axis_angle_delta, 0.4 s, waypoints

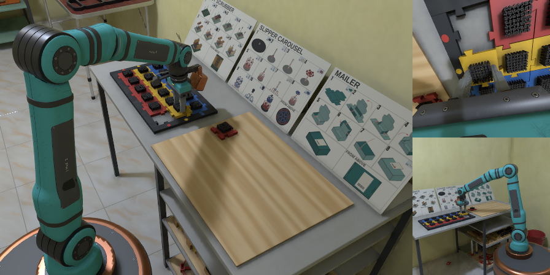R 651 177 48, 0 0 -100, 18 98 0, 41. Camera -84 -807 893, 52 58 -63, 76 -66 2

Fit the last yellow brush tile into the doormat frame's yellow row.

position: 0.0 0.1 -0.7; rotation: -0.07 0.11 -0.99 0.5; gripper: 0.1
